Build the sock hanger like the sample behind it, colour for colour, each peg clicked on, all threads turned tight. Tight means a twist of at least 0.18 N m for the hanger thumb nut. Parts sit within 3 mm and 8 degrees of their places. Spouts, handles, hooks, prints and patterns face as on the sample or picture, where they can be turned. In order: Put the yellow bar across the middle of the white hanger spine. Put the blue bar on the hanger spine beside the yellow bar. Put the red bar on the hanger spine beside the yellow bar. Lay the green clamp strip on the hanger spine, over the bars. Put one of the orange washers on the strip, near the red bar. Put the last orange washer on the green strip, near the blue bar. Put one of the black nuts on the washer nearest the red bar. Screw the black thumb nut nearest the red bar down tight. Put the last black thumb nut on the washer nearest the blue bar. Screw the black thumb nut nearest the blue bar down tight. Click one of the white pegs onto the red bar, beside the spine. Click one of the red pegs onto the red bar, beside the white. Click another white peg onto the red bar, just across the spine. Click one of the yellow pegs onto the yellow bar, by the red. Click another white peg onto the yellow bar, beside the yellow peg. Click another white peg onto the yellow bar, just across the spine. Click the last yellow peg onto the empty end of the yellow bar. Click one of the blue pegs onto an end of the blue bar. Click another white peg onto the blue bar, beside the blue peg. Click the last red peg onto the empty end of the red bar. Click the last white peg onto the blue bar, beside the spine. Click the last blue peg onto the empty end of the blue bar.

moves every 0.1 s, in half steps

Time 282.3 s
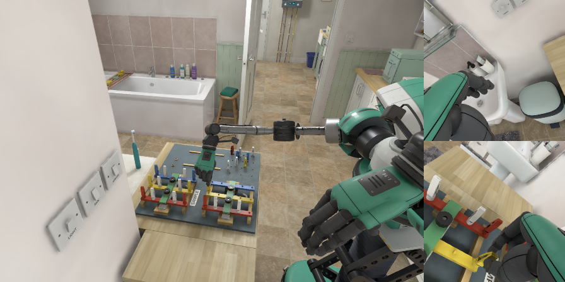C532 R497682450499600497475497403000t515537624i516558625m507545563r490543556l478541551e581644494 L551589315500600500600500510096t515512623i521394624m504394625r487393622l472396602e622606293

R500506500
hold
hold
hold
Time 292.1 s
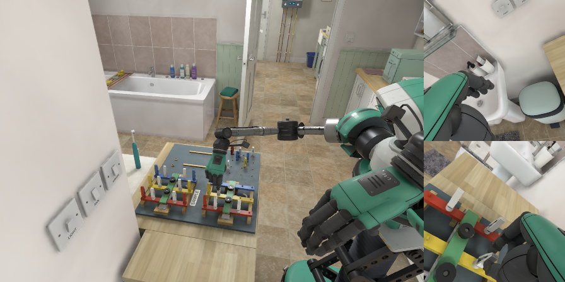C532 R508684447499600495474495404002t515534624i516557626m506545563r490543556l478542551e588649505 L551589315500600500600500510096t515512623i521394624m504394625r487393622l472396602e622606294

R503478503t500500499
R504456507500504500500t500499500i500501500
R512434522500510500500t500495500i499505499m500500501
R523422539500518500500t500494501i499508500m500501504r500500503l500499501
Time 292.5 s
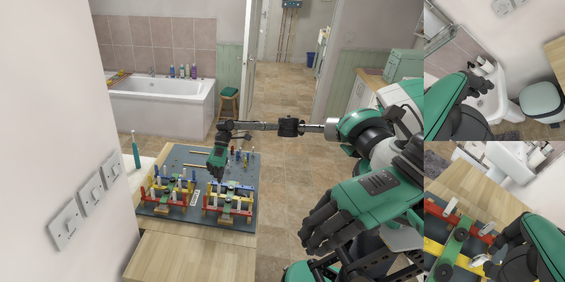C532 R510674450499600495469495405006t515532623i516560625m506545563r490543556l478542551e589646508 L551589315500600500600500510096t515512623i521394624m504394625r487393622l472396602e622606294

R535428561502526499500t500496501m500499507r500499504l501498506
R545444577501534498500t500498501m500499504r500498507l500498504
R552464588499538498500m500499506r500499504l501498504
R553476591499540498500m500499504r500500503l501499503
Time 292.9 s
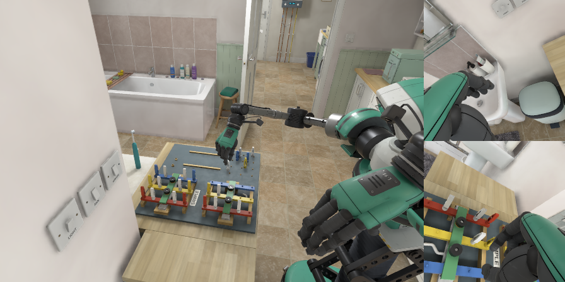C532 R518664465498600496449496414011t515529624i515566626m506544569r490541562l478539555e601641522 L551589315500600500600500510096t515512623i521394624m504394625r487393622l472396602e622606294

R554486593501542498500m500499504r500500502
R554494595501542496500m500500502l500500502
R554498595501542496500m500500502r500500502
R554500595501544498500r500499501l500500501
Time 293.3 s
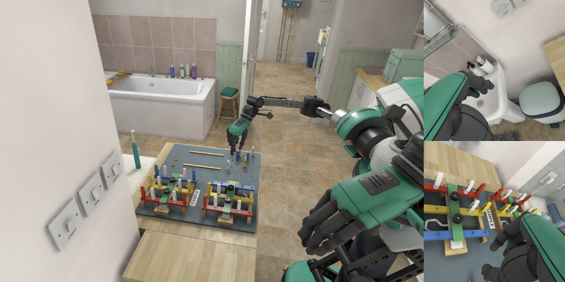C532 R531662488499600497422498437011t515529624i515566626m507543574r490541565l479539558e622632535 L551589315500600500600500510096t515512623i521394624m504394625r487393622l472396602e622606294

R554500595501544498500r500499501l500500501
R556500595501542498500r500499501e603422512
R554504593501540498500
R551508592501540498500
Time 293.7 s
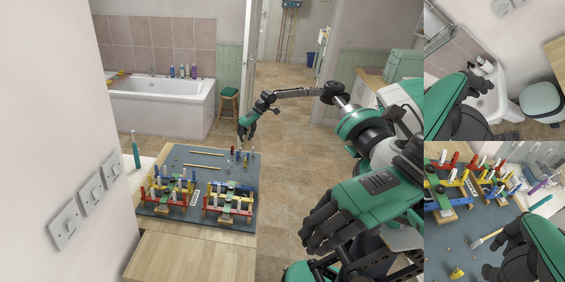C532 R541663505499600498408499461011t515529624i515566626m507543574r490540566l478539559e644616538 L551589315500600500600500510096t515512623i521394624m504394625r487393622l472396602e622606294

R550518588501540498500
R547528585501538498500
R542540574501534498500
R538550565501528498500
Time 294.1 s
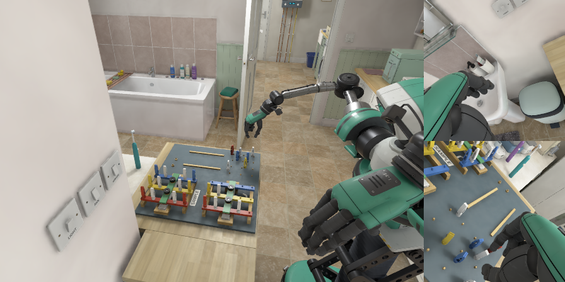C532 R551669523500600499401500488011t515529624i515566626m507543574r490540566l478539559e657606535 L551589315500600500600500510096t515512623i521394624m504394625r487393622l472396602e622606294

R529562548501520498500
R519568534502514499500
R509560518500508500500
R504544507500504500500
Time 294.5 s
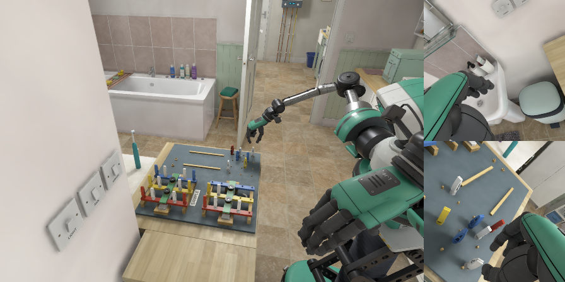C532 R556683531501600499400501500011t515529624i515566626m507543574r490540566l478539559e659604534 L551589315500600500600500510096t515512623i521394624m504394625r487393622l472396602e622606294

R501522502
R500506500
hold
hold
R499510498
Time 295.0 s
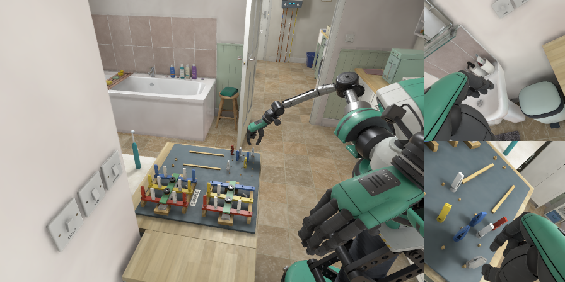C532 R556685531501600499400501501011t515529624i515566626m507543574r490540566l478539559e658605535 L551589315500600500600500510096t515512623i521394624m504394625r487393622l472396602e622606294

R499520498
R499528498
R500530500t500503500i500496500
R500524500t500505500i500494500
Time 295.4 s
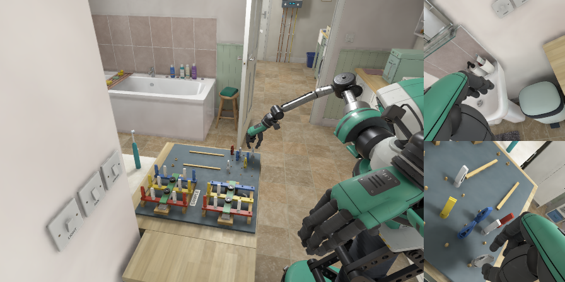C532 R556691531501600499400501501009t515530624i515564626m507543574r490540566l478539559e656606535 L551589315500600500600500510096t515512623i521394624m504394625r487393622l472396602e622606294

R500516500i500494500
R500510500t500504500i501493500
Rt500504500i501493500
Rt500504500i501493500
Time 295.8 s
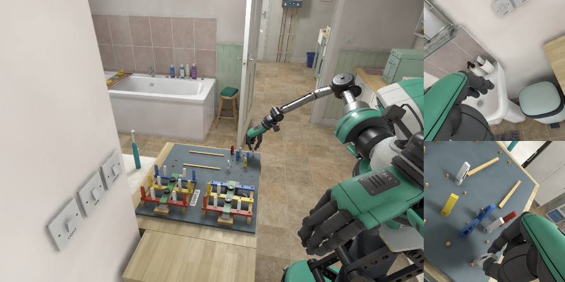C532 R556693531501600499400501501001t515534625i516557627m507543574r490540566l478539559e655606536 L551589315500600500600500510096t515512623i521394624m504394625r487393622l472396602e622606294

Rt501502499i501496498
R502500499500502500500t501506498i501492497m500500498r500500499l500501499
Rt501511496i502489495m500500497r500500497l501501497
Rt501513496i502488496m500500497
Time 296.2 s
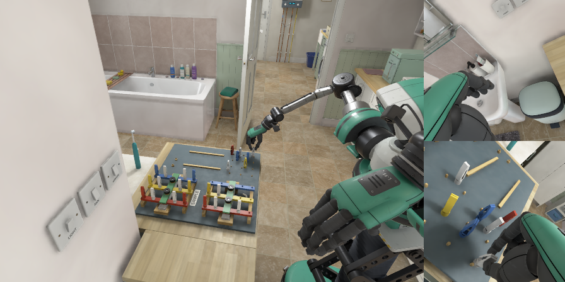C532 R556693531501600499400501501000t515534624i516555626m507543573r490540565l479539558e655606536 L551589315500600500600500510096t515512623i521394624m504394625r487393622l472396602e622606294

R500496500t501513496m500500497r500500497l501501497
R500478500i502488496m500500497r500500497l500500498
R499456496500498500500m500500497l500500498
R495432483500492500500m500500497r500500497l500500498
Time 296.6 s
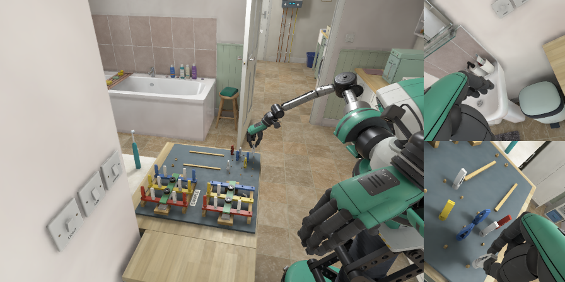C532 R556688531501600499400501501000t515535624i516555626m507543569r490540561l479540555e656605535 L551589315500600500600500510096t515512623i521394624m504394625r487393622l472396602e622606294

R491418465500486500500
R485422444500476500500t502512496m500500497r500501497l500501498
R480436423500466500500
R473454406498458501500m500500497r500501498l500501498
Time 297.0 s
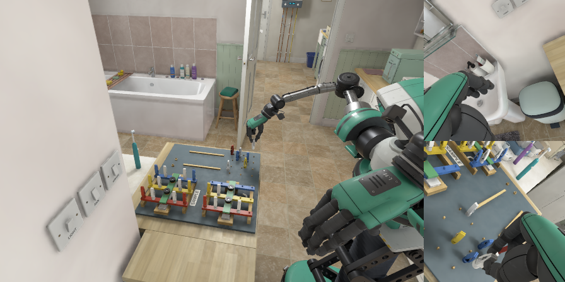C532 R553673519501600500401501484000t515535624i516555626m507543566r490541558l479541552e657605535 L552589315500600500600500510096t515512623i521394624m504394625r487393622l472396602e622606294

R471468398498456501500
R471482396499454502500
R471492396499454502500i502487495m500501499r499501499l500501499
R470498394498454501500
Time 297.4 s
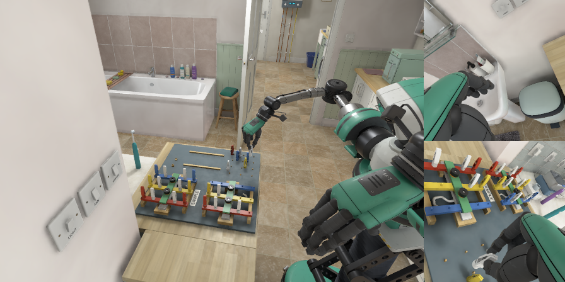C532 R546668497500600499412499452000t515535624i516555626m507544564r490541557l478541551e646614538 L551589315500600500600500510096t515512623i521394624m504394625r487393622l472396602e622606294

R470500394498454501500
R470500394499454502500
R470500394499454502500
R470500394499454502500
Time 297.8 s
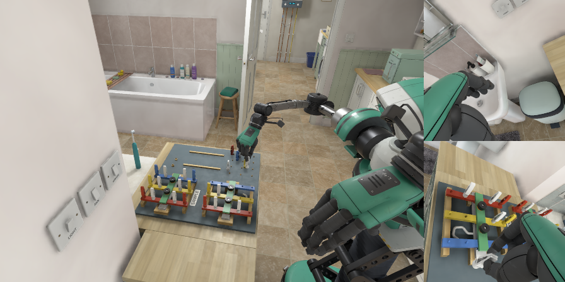C532 R539668472499600498437498422000t515535624i517555626m507544563r490542556l478542551e627630536 L551589315500600500600500510096t515512623i521394624m504394625r487393622l472396602e622606294

R470500394498454501500e397562455
R472508396500456500500
R474516401501458502500
R478534417499464502500
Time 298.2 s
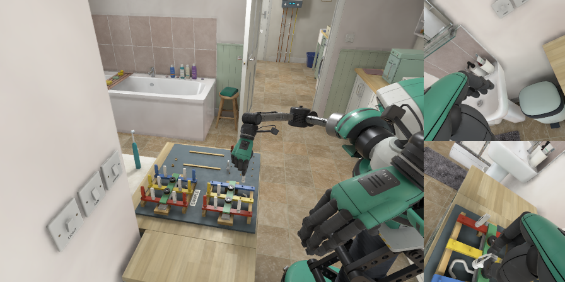C532 R534670452500600498462498407000t515535624i517555626m507544563r490542556l478542551e606642525 L551589315500600500600500510096t515512623i521394624m504394625r487393622l472396602e622606293

R483546434499472502500
R490550461499482502500
R495540483500492500500t503512496m500501499r500501499
R499522496
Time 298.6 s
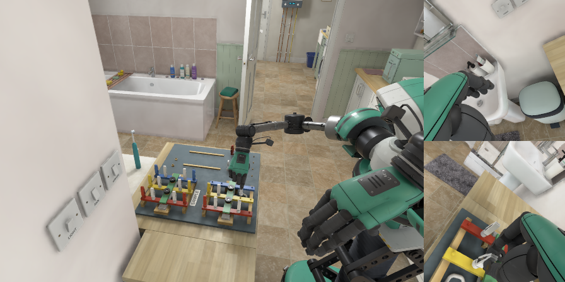C532 R531680443499600498477498403000t515535624i517555626m507545563r490542556l478542550e599648518 L551589315500600500600500510096t515512623i521394624m504394625r487393622l472396602e622606293

hold
hold
hold
R500504500
R499508498498502501500
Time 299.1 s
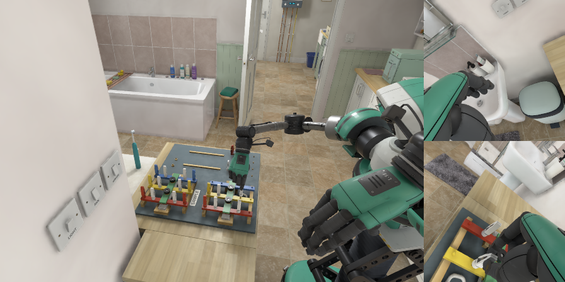C532 R531680443499600498476497403000t515535624i517555626m507545562r490543555l478542550e599648518 L551589315500600500600500510096t515512623i521394624m504394625r487393622l472396602e622606293

R499512498
R499510498
R500506500
hold
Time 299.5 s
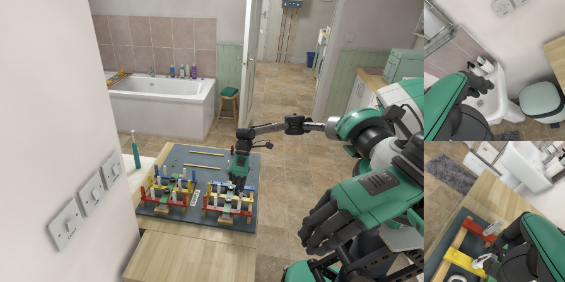C532 R531682442499600497475497403000t515535624i517555626m507545562r490543555l478542550e600649518 L551589315500600500600500510096t515512623i521394624m504394625r487393622l472396602e622606293

hold
hold
hold
R500506500502502499500t503515495i502486494
R500512500t503517494i502484493
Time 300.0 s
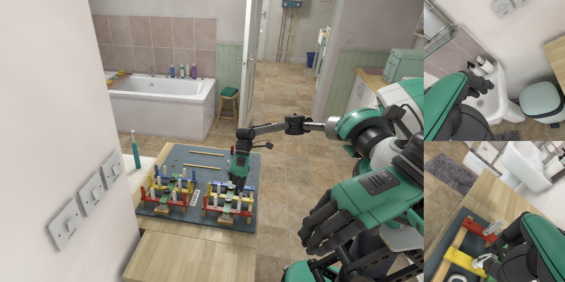C532 R531682442499600497475497403000t515535624i517555626m507545562r490543555l478542550e600649518 L551589315500600500600500510096t515512623i521394624m504394625r487393622l472396602e622606293

R501514502502500499500
R501518502
R501522502
R501526504
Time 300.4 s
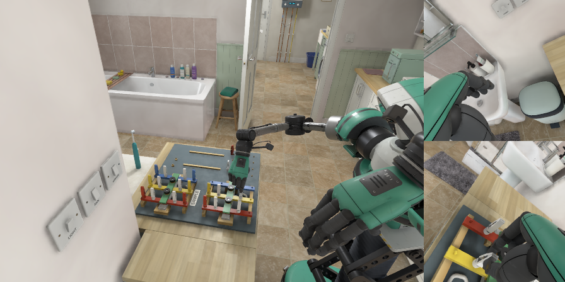C532 R531684442499600498475497403000t516536624i516555625m507545562r490543555l478542550e600649518 L552588315500600500600500510096t515512623i521394624m504394625r487393622l472396602e622606293

R500530506
R501532504t501516495i503482493
R501532504
hold
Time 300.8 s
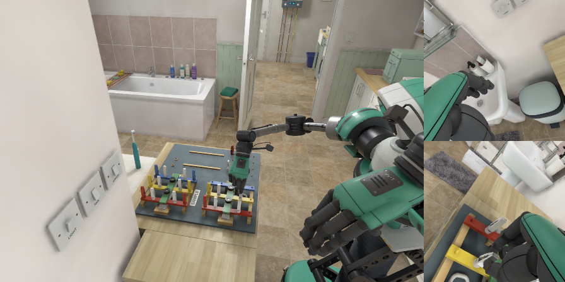C532 R531685442498600497475497403000t515536624i516556626m507545562r490543555l478542550e600650518 L552589315500600500600500510096t515512623i521394624m504394625r487393622l472396602e622606293

hold
R501512502502500499500t501508498i502490497
R500500500t500499500i500499500
R498498501500500500500i500501500
